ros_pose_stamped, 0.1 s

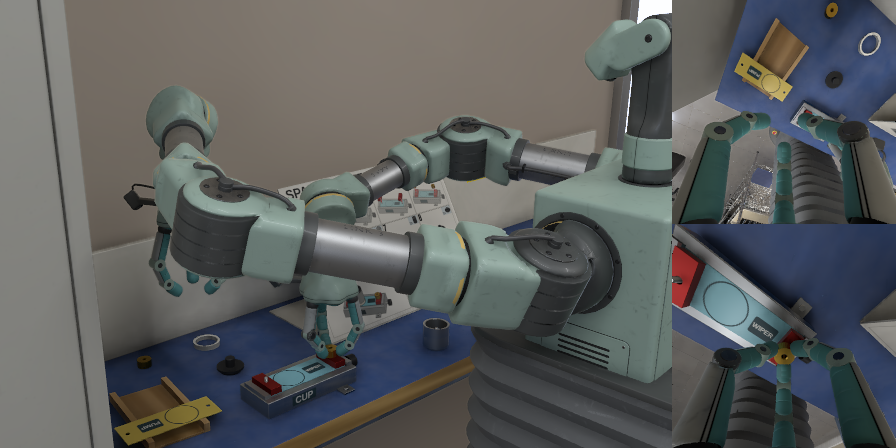R 453 156 57, -1 0 -100, 6 -100 0, 17, tips 0 -16 146, 15 8 146, -15 9 146. L 513 372 220, 0 0 -100, 82 -57 0, 37, tips 0 26 146, 23 -13 146, -23 -13 147. Base. Camera -401 982 672, 67 -67 -32, -70 -71 -1
right_pose: {position: {x: 0.4532, y: 0.1560, z: 0.0575}, orientation: {x: 1.000, y: 0.029, z: -0.003, w: 0.000}}
right_gripper: {position: 0.0174}
right_thumb: {thumb_x: 0.0000, thumb_y: -0.0158, thumb_z: 0.1461}
right_index: {index_x: 0.0149, index_y: 0.0082, index_z: 0.1458}
right_middle: {middle_x: -0.0149, middle_y: 0.0085, middle_z: 0.1457}
left_pose: {position: {x: 0.5134, y: 0.3721, z: 0.2200}, orientation: {x: -0.886, y: -0.463, z: -0.001, w: 0.000}}
left_gripper: {position: 0.0370}
left_thumb: {thumb_x: 0.0000, thumb_y: 0.0265, thumb_z: 0.1465}
left_index: {index_x: 0.0226, index_y: -0.0132, index_z: 0.1465}
left_middle: {middle_x: -0.0234, middle_y: -0.0131, middle_z: 0.1468}
base: {forward: 0.0000, left: 0.0000, turn_left: 0.000}

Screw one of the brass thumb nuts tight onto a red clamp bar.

right_pose: {position: {x: 0.4528, y: 0.1556, z: 0.0590}, orientation: {x: 0.952, y: -0.307, z: -0.003, w: 0.000}}
right_gripper: {position: 0.0028}
right_thumb: {thumb_x: 0.0000, thumb_y: -0.0013, thumb_z: 0.1385}
right_index: {index_x: -0.0028, index_y: -0.0009, index_z: 0.1349}
right_middle: {middle_x: 0.0011, middle_y: -0.0004, middle_z: 0.1359}
left_pose: {position: {x: 0.5132, y: 0.3718, z: 0.2202}, orientation: {x: -0.886, y: -0.463, z: -0.001, w: 0.001}}
left_gripper: {position: 0.0375}
left_thumb: {thumb_x: 0.0000, thumb_y: 0.0266, thumb_z: 0.1464}
left_index: {index_x: 0.0229, index_y: -0.0134, index_z: 0.1466}
left_middle: {middle_x: -0.0234, middle_y: -0.0130, middle_z: 0.1469}
base: {forward: 0.0000, left: -0.0001, turn_left: 0.000}
